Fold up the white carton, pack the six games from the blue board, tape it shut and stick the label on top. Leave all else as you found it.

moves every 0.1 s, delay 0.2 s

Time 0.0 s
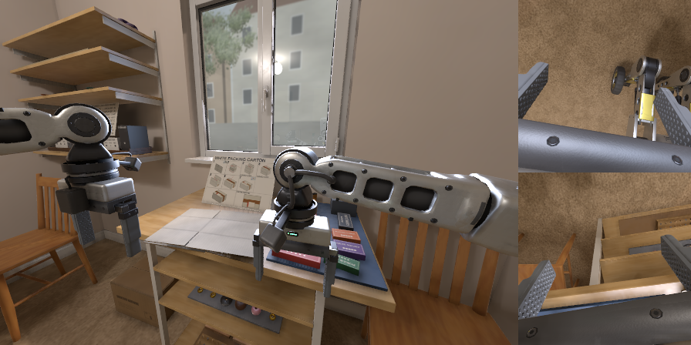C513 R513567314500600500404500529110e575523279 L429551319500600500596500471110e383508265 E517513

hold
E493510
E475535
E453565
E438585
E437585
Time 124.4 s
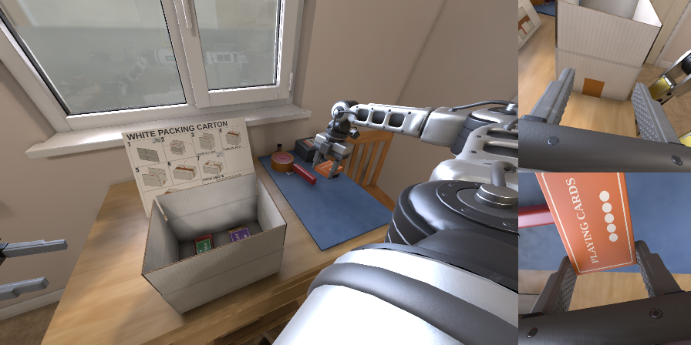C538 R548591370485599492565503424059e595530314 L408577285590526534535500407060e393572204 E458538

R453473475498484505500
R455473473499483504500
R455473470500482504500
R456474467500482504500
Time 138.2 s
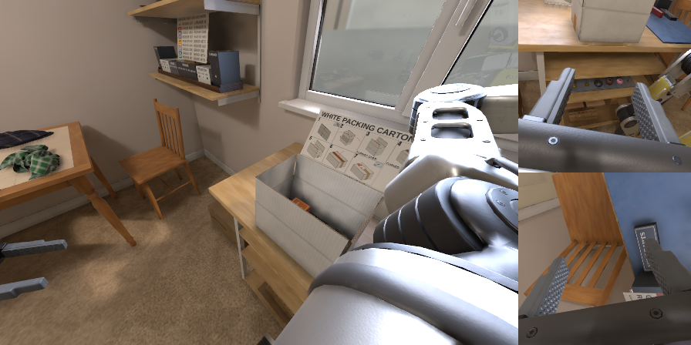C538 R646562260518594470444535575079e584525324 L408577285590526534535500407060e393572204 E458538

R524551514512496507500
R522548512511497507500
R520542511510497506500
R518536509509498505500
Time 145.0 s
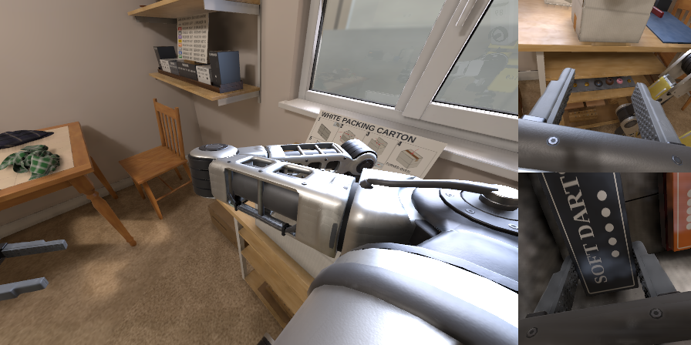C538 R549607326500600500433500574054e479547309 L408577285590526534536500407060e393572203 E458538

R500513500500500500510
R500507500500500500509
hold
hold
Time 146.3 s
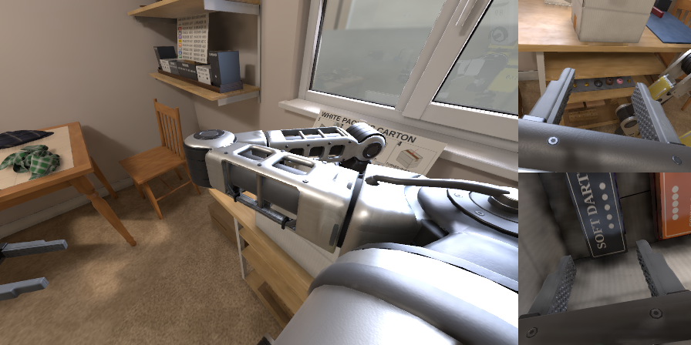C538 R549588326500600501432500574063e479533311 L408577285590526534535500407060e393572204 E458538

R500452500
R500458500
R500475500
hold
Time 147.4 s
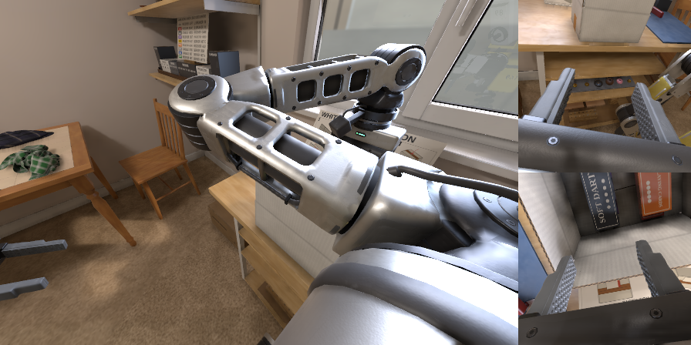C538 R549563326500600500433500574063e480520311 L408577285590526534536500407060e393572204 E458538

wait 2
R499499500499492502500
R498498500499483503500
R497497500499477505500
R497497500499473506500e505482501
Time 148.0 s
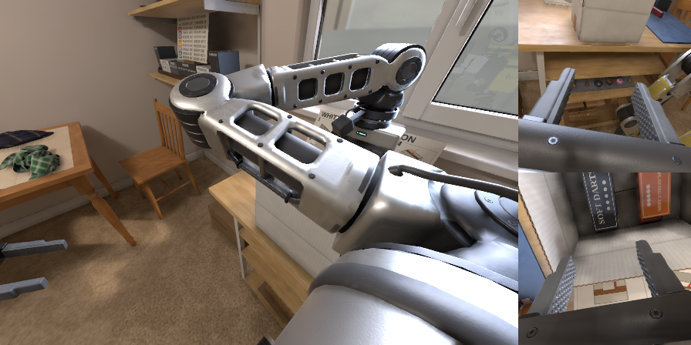C538 R549562326497600499421498561063e481518312 L408577285590526534536500407060e393572204 E458538

R497497499499469506500
R497496499499467506500
R496496499498467506500
R496497499498467507488e506481498
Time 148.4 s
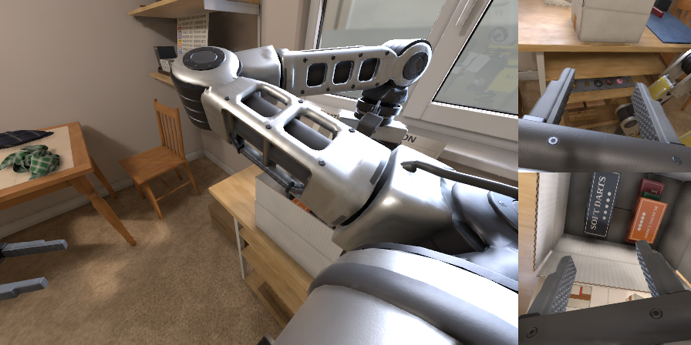C538 R547560326489599493402490519063e483511312 L408576285590526534535500407060e393572204 E458538

R496497500500467507500
R495497500503468507481
R494498501504468508500
R492498502504468508485
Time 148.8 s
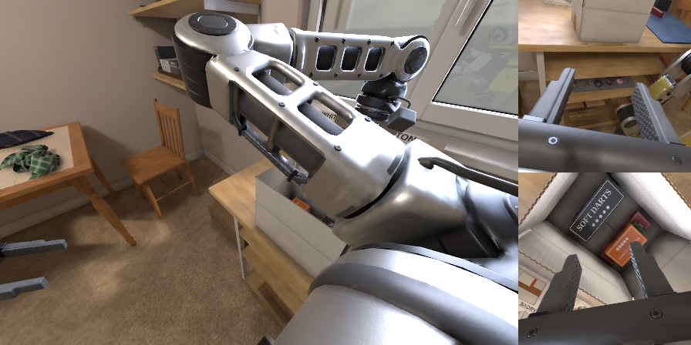C538 R545559326483598488407480470036e486503311 L408576285590526534536500407060e393572204 E458538

R491498503504468508500
R490498503504467508487e505483493
R490498503505466509500
R491498503505467509494
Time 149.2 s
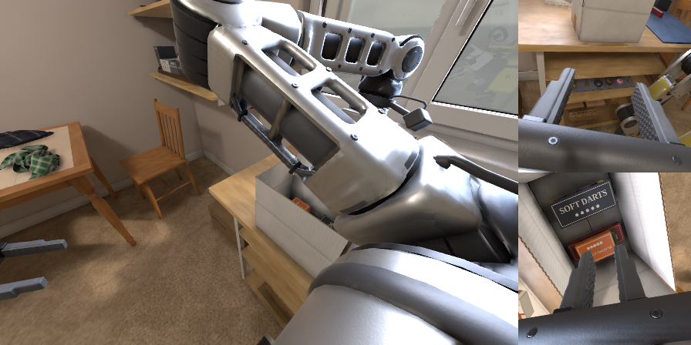C538 R542559327478596484431473433006e487497308 L408577285590526534536500407060e393572204 E458538

R490498504506467508500
R489498504507468508500
R489498504508468508500e504486489
R489498505509468508500
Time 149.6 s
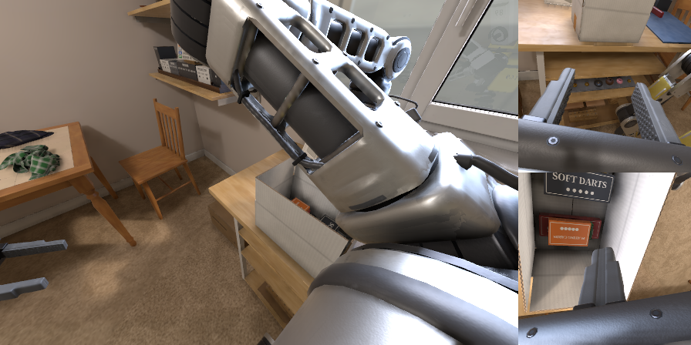C538 R537558328475595481476475406000e489491305 L408577285590526534536500407060e393572204 E458538

R488498505510468509500
R487498505509468509500
R486498506509468508500
R486498506509468508500e505488491
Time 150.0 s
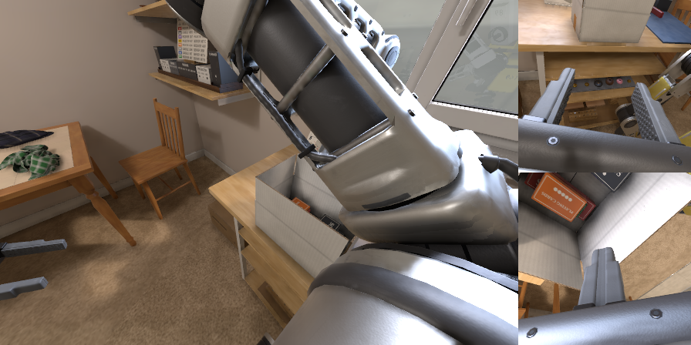C538 R532557331472594481526488404000e491485301 L408576285590526534535500407060e393571204 E458538

R487498505509469508500e507487491
R487498506510470508500
R486497506512470508500
R485496507513469507500
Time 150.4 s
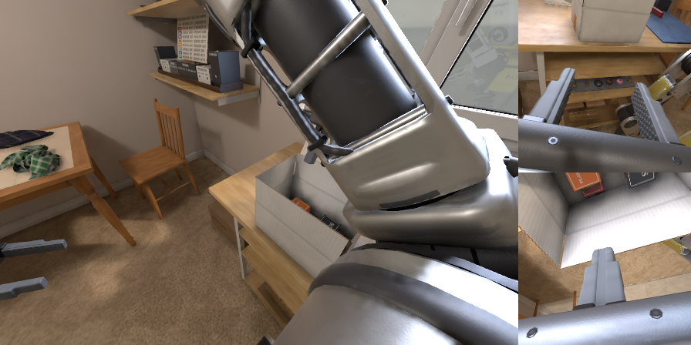C538 R525556333469593480572509431000e493481297 L408576285590526534536500407060e393571204 E458538

R484496507514468507500
R483496507514468507500
R483496507513468507500
R483496507513470507500e508490492
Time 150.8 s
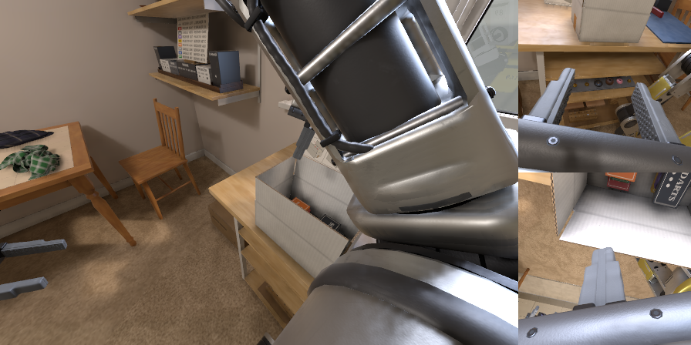C538 R519554336468594484592526470000e494477292 L408576285590526534535500407060e393571204 E458538

R485497506512473507500e509490493
R487497505510476506500e507492494
R489497504508480504500
R491497503507485503500
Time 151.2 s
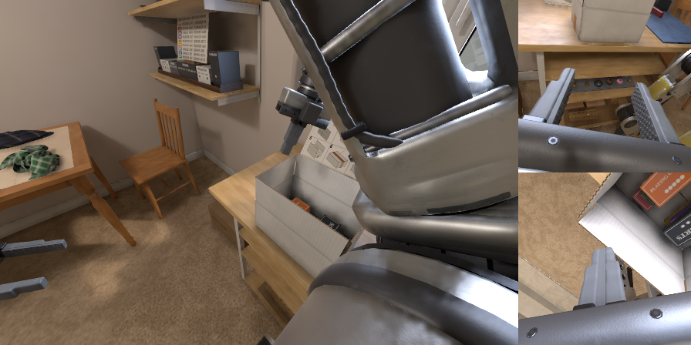C538 R512553339465593487592536516000e497473289 L408576285590526534536500407060e393572204 E458538

R495498502504492502500
hold
hold
hold
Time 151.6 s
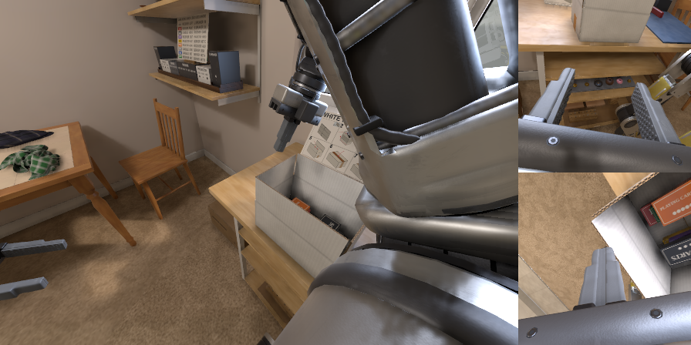C538 R510552340465593488587538531000e498472288 L408576285590526534536500407060e393572204 E458538

B504500501
B512500503
B524500505
R499501501 B537500508
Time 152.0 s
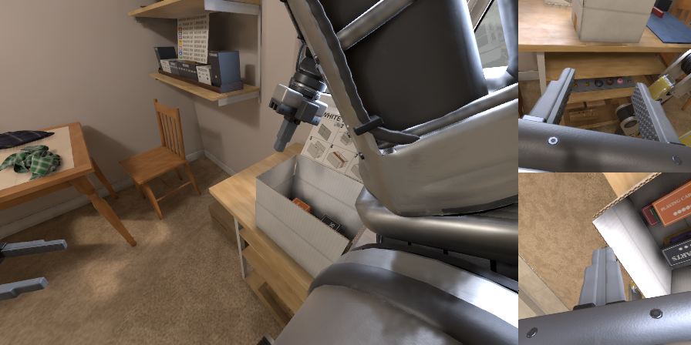C538 R510552340464593488587538531000e498472289 L408576285590526534536500407060e393572204 E458538

B547500510
B555501512
B560501513
B562501513
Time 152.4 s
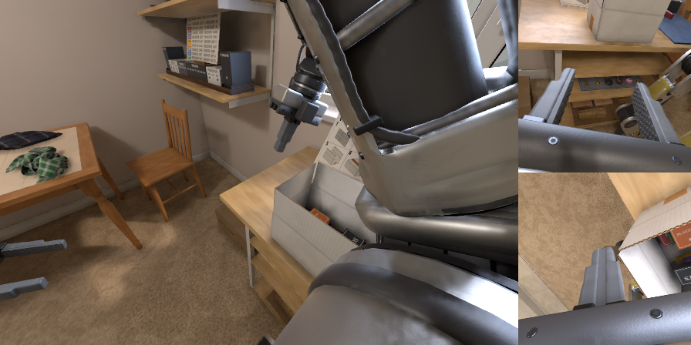C538 R510552340464593488587538531000e501472286 L408576285590526534536500407060e395572202 E458538

B562501513
B559501513
B553500512
B545500510
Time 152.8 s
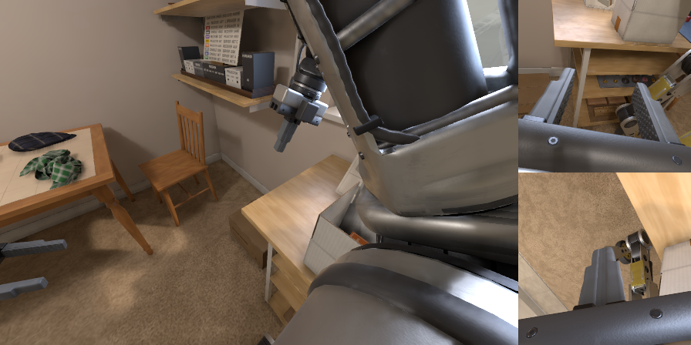C538 R510552340465593488587538531000e498472288 L408576285590526534536500407060e393571203 E458538

B534500508
B522500505
B510500502
B502500497
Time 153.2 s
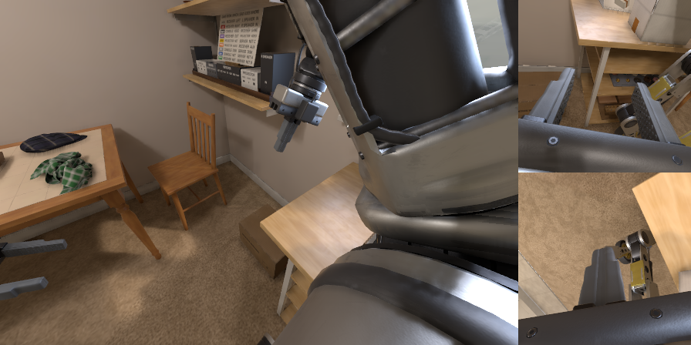C538 R510552340465593487588537531000e499472288 L408577285590526534535500406060e394571203 E458538

B499500490
B499500482
B500500474
B501500467
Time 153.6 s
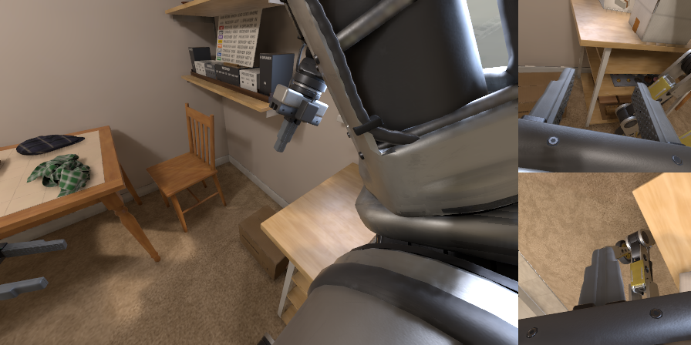C538 R510552340465593488587538531000e498472288 L408576285590526534535500407060e393572204 E458538

R501500500 B501500460
L500500501 B501500453
L501500501 B500500446
B500500440
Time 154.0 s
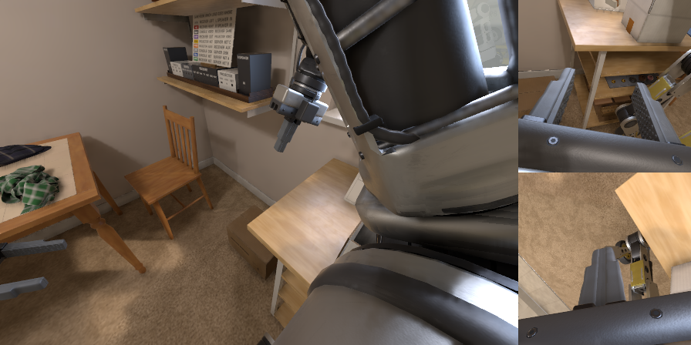C538 R510552340464593488587538531000e498472288 L408576285590526534535500407060e393571204 E458538

R501500500 B500500434
B500500430
B500500426
B500500423
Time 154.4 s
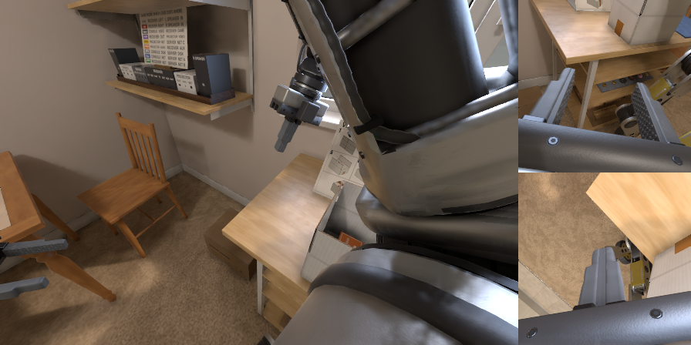C538 R510552340464593488587538531000e497472288 L408577285590526534535500406060e394572201 E458538

B500500421
B500500420
B500500418
B500500418
